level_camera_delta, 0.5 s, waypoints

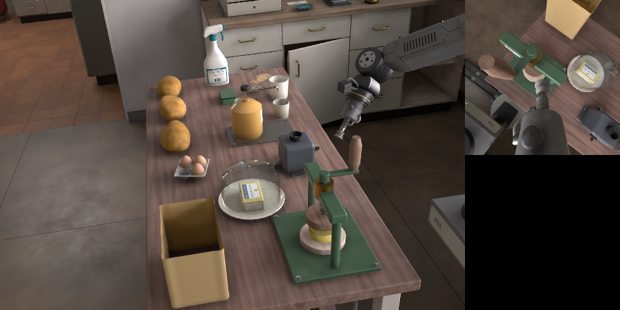R 217 629 1053, -50 74 -44, -80 -21 55, 40. Camera 908, -4 53 85, 100 8 0

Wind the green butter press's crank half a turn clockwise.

R519506483497499502500
